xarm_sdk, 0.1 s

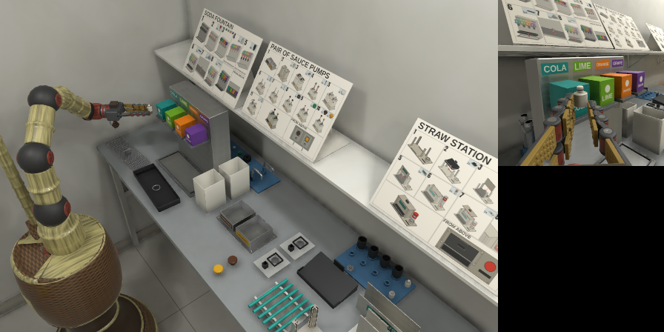R 588 265 305, 76 -65 1, -65 -76 0, 19. Base. Camera -63 -1340 1398, 46 60 -65, 78 -62 -2
arm.set_servo_cartesian([588.4, 265.3, 305.3, 7.9, -89.5, 131.8])
arm.set_gripper_position(124)
base.move(0.0, 0.0, 0.0)

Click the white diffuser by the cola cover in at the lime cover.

arm.set_servo_cartesian([573.7, 227.4, 260.1, 8.7, -89.5, 137.9])
arm.set_gripper_position(73)
base.move(-0.1, 0.2, 0.0)
